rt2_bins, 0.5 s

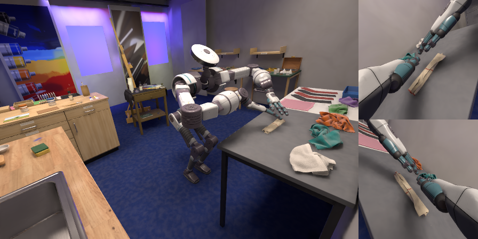R 633 47 857, 12 8 -99, 85 50 14, 35, tips 72 128 92, 38 177 119, 6 190 126. L 636 254 854, 12 -8 -99, -86 49 -15, 35, tips 73 -128 92, 37 -178 120, 6 -189 126. Base. Camera 1107 -1068 1407, -72 57 -41, 65 76 -8

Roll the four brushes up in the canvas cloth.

0 126 137 81 153 88 125 178 128 128 128 128 128 128 128 128 128 128 119 81 105 86 132 180 128 128 128 128 128 128 128 128 128 128 128 128
